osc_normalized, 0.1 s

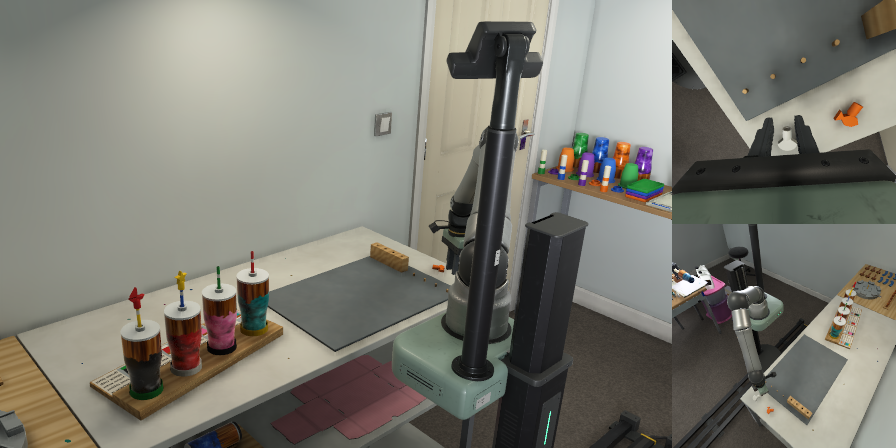R 428 -397 59, 2 6 -100, 93 -37 0, 28. Base. Camera -760 1164 986, 69 -61 -38, -66 -76 2

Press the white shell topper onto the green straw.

[0.000, 0.001, -0.003, 0.000, 0.000, 0.000, 0.50, 0.000, 0.000, 0.000]
